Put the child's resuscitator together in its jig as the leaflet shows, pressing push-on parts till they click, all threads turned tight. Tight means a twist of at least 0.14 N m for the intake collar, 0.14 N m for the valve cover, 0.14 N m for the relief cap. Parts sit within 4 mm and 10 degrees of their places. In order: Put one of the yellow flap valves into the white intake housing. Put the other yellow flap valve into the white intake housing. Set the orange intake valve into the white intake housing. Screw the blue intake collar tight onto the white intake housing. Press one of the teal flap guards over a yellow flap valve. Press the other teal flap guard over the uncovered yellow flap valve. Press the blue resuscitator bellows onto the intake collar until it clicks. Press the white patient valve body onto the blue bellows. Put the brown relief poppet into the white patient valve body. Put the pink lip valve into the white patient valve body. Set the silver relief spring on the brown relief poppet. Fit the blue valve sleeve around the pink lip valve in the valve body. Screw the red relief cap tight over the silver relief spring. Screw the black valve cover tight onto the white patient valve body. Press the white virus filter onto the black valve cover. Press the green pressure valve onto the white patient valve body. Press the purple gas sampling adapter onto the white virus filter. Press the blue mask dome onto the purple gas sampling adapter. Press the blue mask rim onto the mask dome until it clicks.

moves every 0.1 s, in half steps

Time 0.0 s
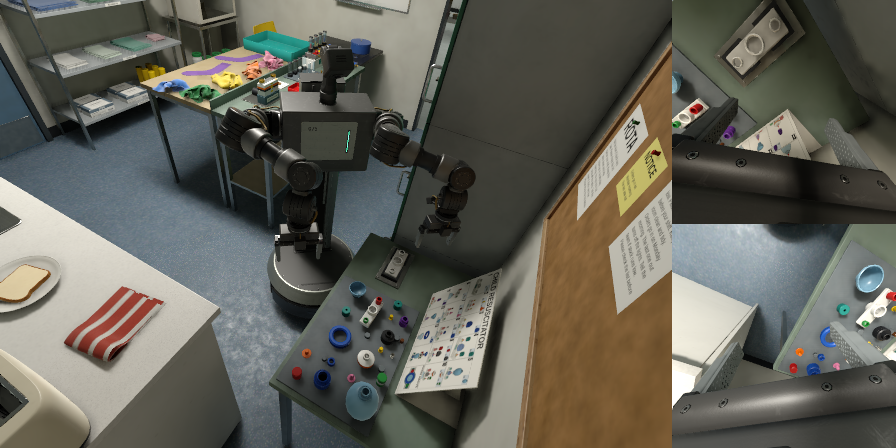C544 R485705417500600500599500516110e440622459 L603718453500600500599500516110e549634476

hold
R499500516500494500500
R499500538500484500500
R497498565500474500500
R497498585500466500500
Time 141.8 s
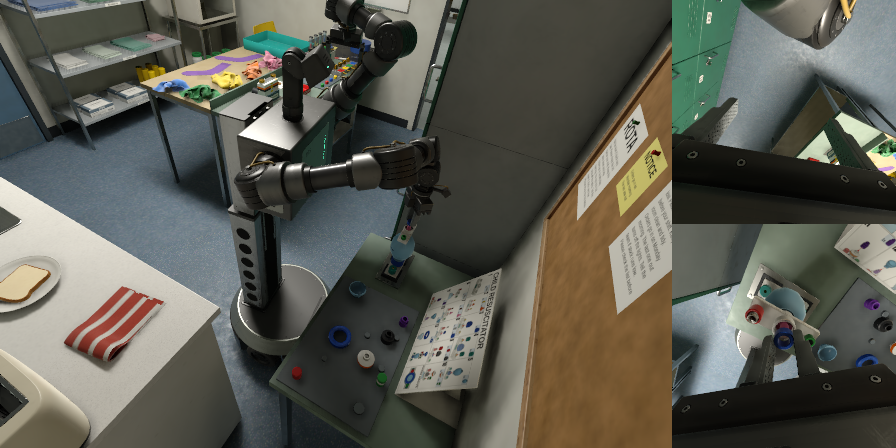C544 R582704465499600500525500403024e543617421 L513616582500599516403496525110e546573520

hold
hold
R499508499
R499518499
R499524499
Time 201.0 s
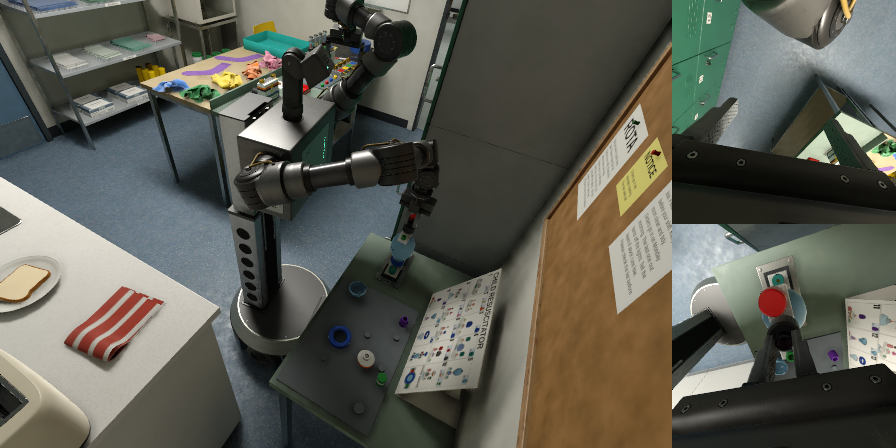C544 R582706465500600500580500440020e543615422 L513616582500599516403496525110e546573520

R500500500500616500500
R500500500500616500500e503508494
R500500500500616500500
R499500501499616499500e499496501
R499500501500616500500e499498501
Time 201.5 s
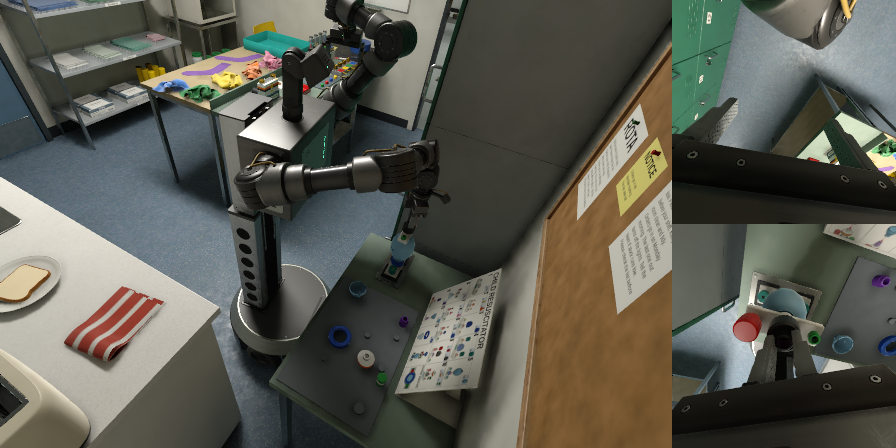C544 R581706465500600500490500401020e544619420 L513616582500599516403496525110e547573521

R500500500500616500500e497494500
R500500500500614500500
R500500500500616500500e500500500
R500500500500616500500e499494501
R499500499500616500500e499496501
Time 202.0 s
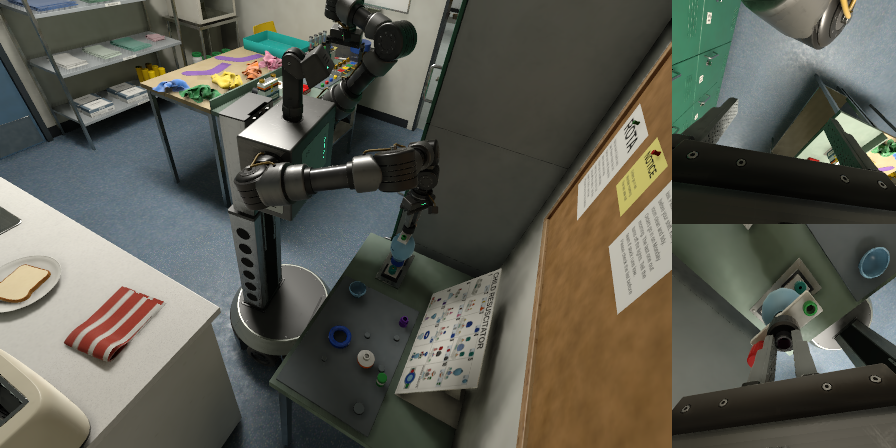C544 R582707465500600501410500457020e543618420 L513616582500599516403496525110e546573520

R499500499500616500500e500500500
R500500500500616500500e500502500
R500500500500614500500e500498503
R500500500500616500500e501502501
R500500500500618500500e500498503
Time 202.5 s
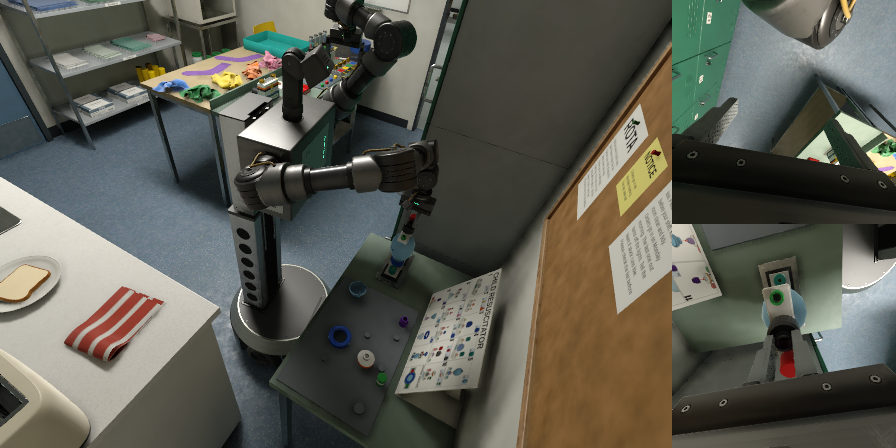C544 R582707465501600500417500555020e543618420 L513616582500599516403496525110e546573520

R500500500500616500500e500500500
R499500499500614500500e500498503
R499500499500616500500
R500500500500608500500
R500500500500570500500
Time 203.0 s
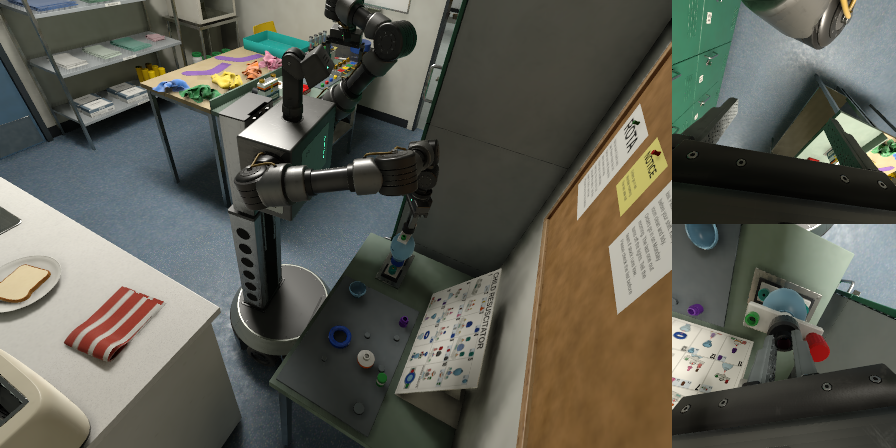C544 R582707465500600500498500600020e544620419 L513616582500599516403496525110e546573520

R500500500500530500500
hold
hold
hold
R499500499500500500510
R499500499500500500509
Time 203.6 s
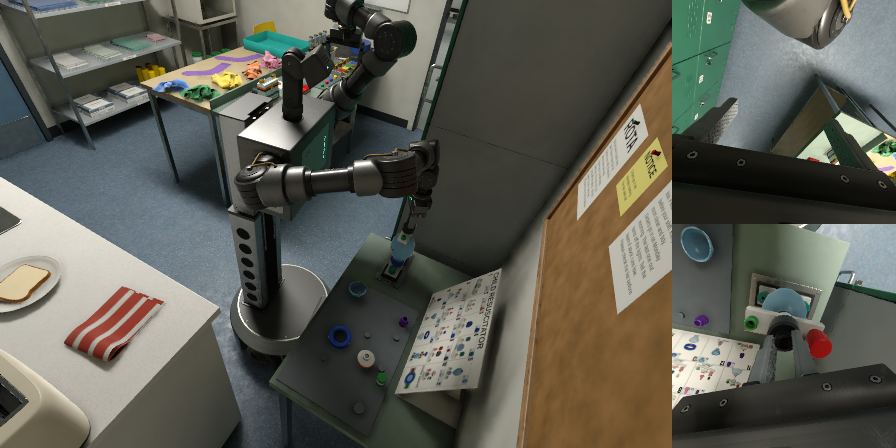C544 R582707465500600500504500600020e544621419 L513616582500599516403496525110e546573520

hold
R500498500
R500498500500476500500e497488506
R500500500500434500500
R500500500500400500500
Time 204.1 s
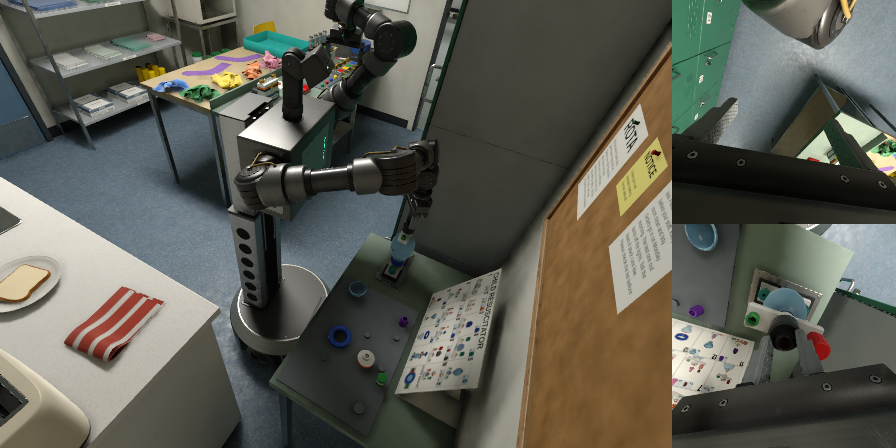C544 R582707465501600500484500599029e544619420 L513616582500599516403496525110e546573520

R499500501500390500500e493472513
R500498500500388500500
R500500500500388500500
R500500500500386500500
R500500500500388500500e489472517
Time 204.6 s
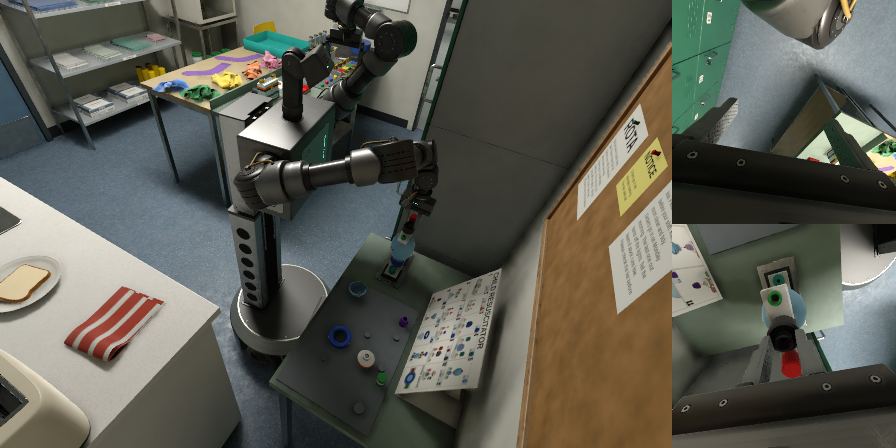C544 R582707465500600500409500541029e542613422 L513616582500599516403496525110e547573521

R500498500500388500500
R497498500500388500500
R499500499500388500500
R500500500500388500500
R500500500500388500500e496488510
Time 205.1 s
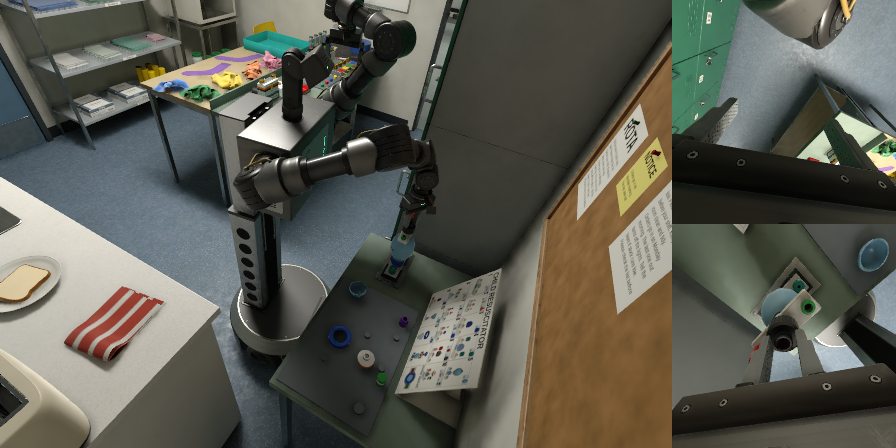C544 R581707465500600500416500446029e539607427 L513616582500599516403496525110e546573520

R500500500500388500500e499496501
R500500500500388500500e503506494
R500500500500386500500
R500500500500388500500e500502500
R500500500500388500500e501502499
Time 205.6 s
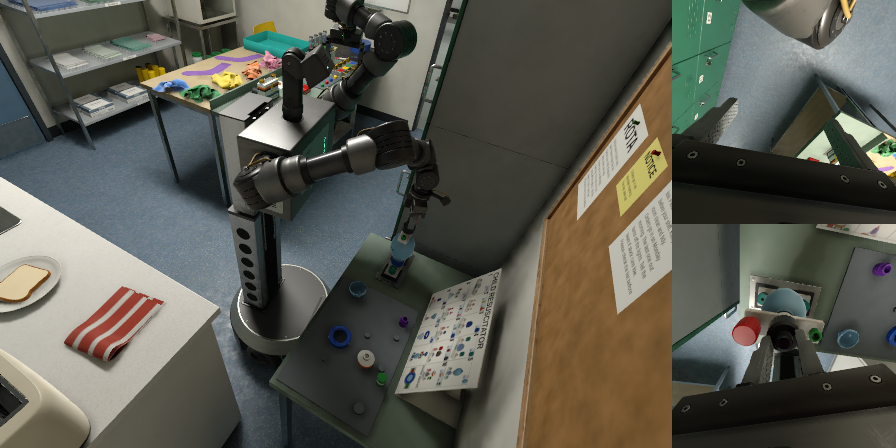C544 R581707465500600500499500400029e539607427 L513616582500599516403496525110e546573520

R500500500500410500500e503506494
R500498500500454500500
R500500500
hold
R500500500500500500494
hold
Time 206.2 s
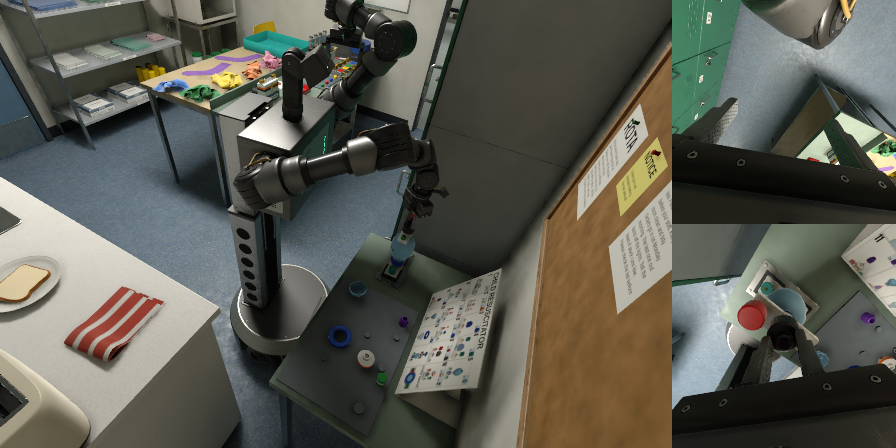C544 R582707465499600500539500408029e540607427 L513616582500599516403496525110e546573520

hold
hold
hold
hold
R499500499500502500494
hold
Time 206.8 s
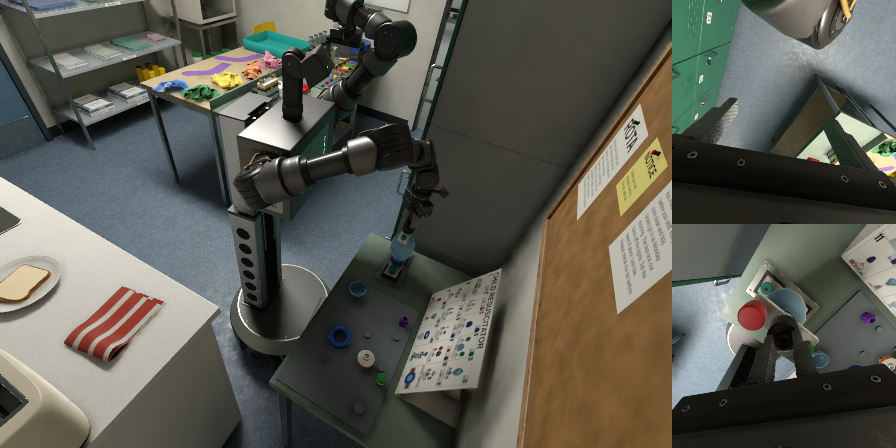C544 R582707465500600500538500408021e540607427 L513616582500599516403496525110e546573520

R500500500500500500494
hold
R500500500500522500494
R500500500500562500500
R500500500500594500500
R500500500500604500500
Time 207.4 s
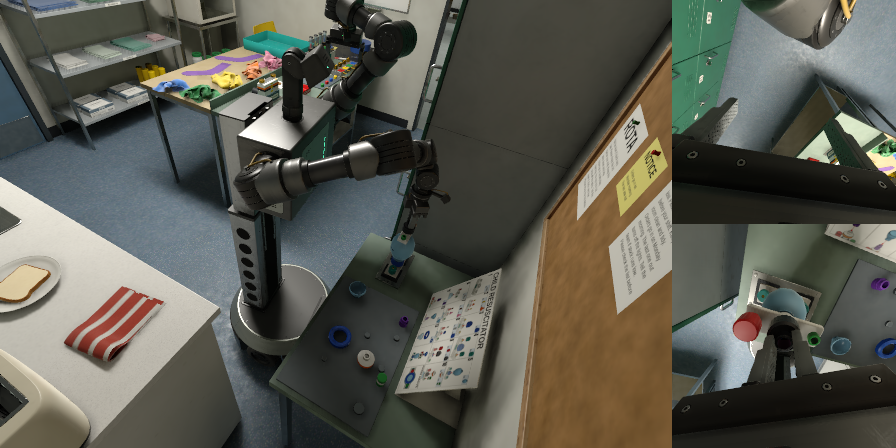C544 R582707465500600500494500400021e541610425 L513616582500599516403496525110e546573520

R500500500501608499500
R499500499500608500500
R499500501500608500500e506520486
R500500500500606500500
R500500500500608500500
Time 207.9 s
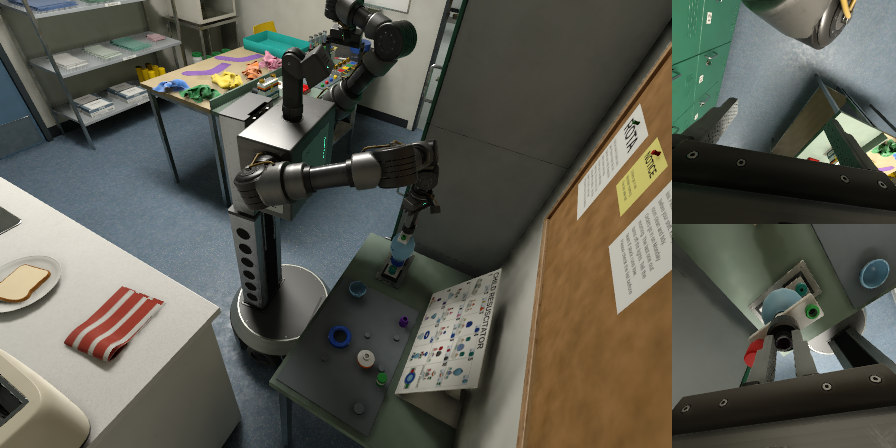C544 R582707465500600500415500447021e543616421 L513616582500599516403496525110e546573520

R500500500500606500500e504516493
R500500500500606500500e501504499
R500500500499606499500e499498499
R500500500499606499500e500500500
R500500500500608500500e500500500
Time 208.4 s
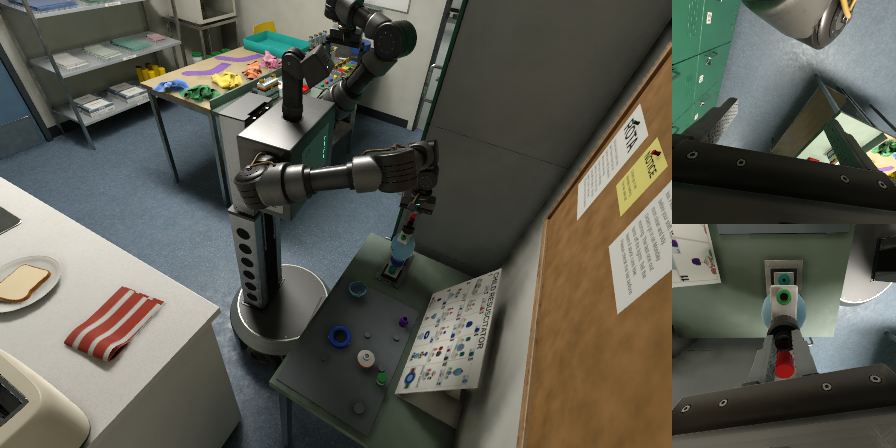C544 R581707465500600500407500537021e543618420 L513616582500599516403496525110e546573520

R500500500500608500500e500498503
R500500500500608500500e500498503
R499500499500598500500e500498503
R499500499500580500500
R500500500500564500500
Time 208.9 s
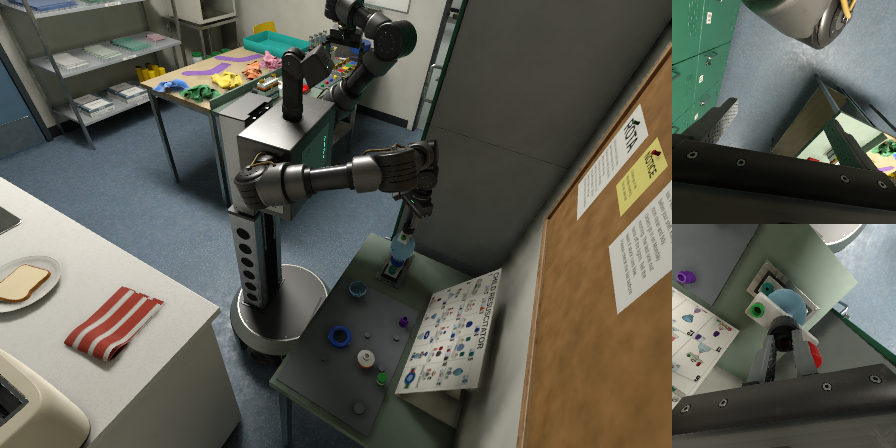C544 R581707465500600500463500593021e543618420 L513616582500599516403496525110e546573520

R500500500500558500500
R500500500500546500500
R500500500500524500500
hold
hold
hold
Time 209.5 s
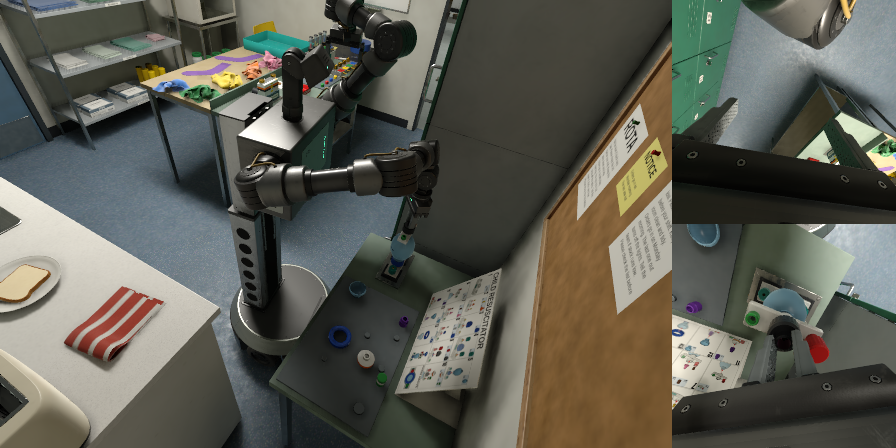C544 R582707465500600500488500599020e544621419 L513616582500599516403496525110e546573520

R500500500500502500510
R500500500500502500509
hold
hold
R499488499
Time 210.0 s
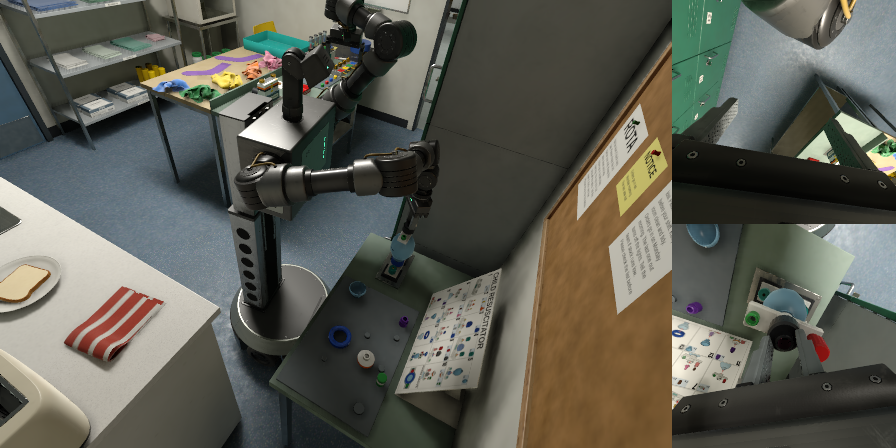C544 R582707465500600500489500599029e544621419 L513616582500599516403496525110e546573520

R499468496e490468504
R489462475e479450484
R475476438e473458445
R463504410500498500500e473486411
R460528398e474508401
